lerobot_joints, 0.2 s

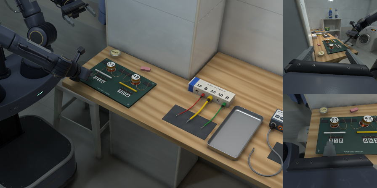R joints -39 42 -5 97 48 41 81, 391 188 904, -10 73 -67, 99 14 0, 0. L joints 22 -38 -77 131 42 84 40, 150 384 995, 97 -23 -7, -23 -97 -12, 110. Torso joints 399. Camera 1504 -781 2099, -48 57 -67, 75 66 3
{"right_j1.pos": -38.5, "right_j2.pos": 41.5, "right_j3.pos": -5.0, "right_j4.pos": 96.8, "right_j5.pos": 48.2, "right_j6.pos": 40.9, "right_j7.pos": 81.0, "right_grip.pos": 0, "left_j1.pos": 22.3, "left_j2.pos": -38.3, "left_j3.pos": -77.3, "left_j4.pos": 130.7, "left_j5.pos": 41.9, "left_j6.pos": 84.3, "left_j7.pos": 39.9, "left_grip.pos": 100, "t1.pos": 398.6}

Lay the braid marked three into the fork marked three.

{"right_j1.pos": -37.5, "right_j2.pos": 42.3, "right_j3.pos": -4.4, "right_j4.pos": 97.2, "right_j5.pos": 48.7, "right_j6.pos": 40.5, "right_j7.pos": 79.2, "right_grip.pos": 0, "left_j1.pos": 22.3, "left_j2.pos": -38.3, "left_j3.pos": -77.3, "left_j4.pos": 130.7, "left_j5.pos": 41.9, "left_j6.pos": 84.3, "left_j7.pos": 39.9, "left_grip.pos": 100, "t1.pos": 398.6}
